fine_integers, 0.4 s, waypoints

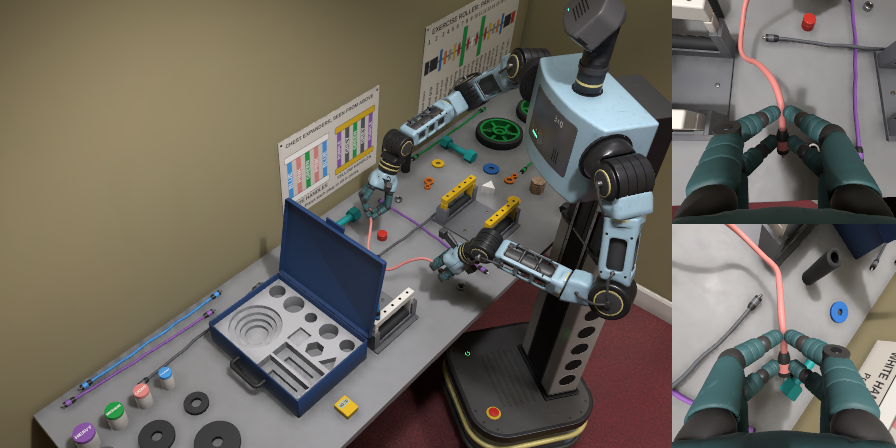R 481 -243 127, 40 25 -88, 91 -25 34, 0, tips 19 -9 132, 19 8 132, -19 12 129, -19 -12 129. L 348 2 114, 27 -51 -82, -83 -56 8, 1, tips 19 6 132, 19 -11 132, -19 -13 131, -19 11 130. Base. Camera 889 1168 1447, -15 -71 -68, -98 21 0
48114,-24291,12690,23268,18881,7432,6,1854,-859,13159,1857,767,13174,-1857,1161,12924,-1857,-1173,12925,34820,240,11376,23983,-12350,7015,133,1865,621,13212,1857,-1133,13168,-1857,-1324,13107,-1857,1054,13037,0,0,0

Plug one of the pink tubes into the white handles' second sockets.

52436,-15806,15352,25498,13541,12732,0,1872,1967,11311,1857,-3114,10137,-1857,-2136,10694,-1857,2117,10689,41568,4130,14032,22668,-9776,11775,0,1864,-2192,11303,1857,2867,10225,-1857,2556,10426,-1857,-2576,10417,-2,-4,2
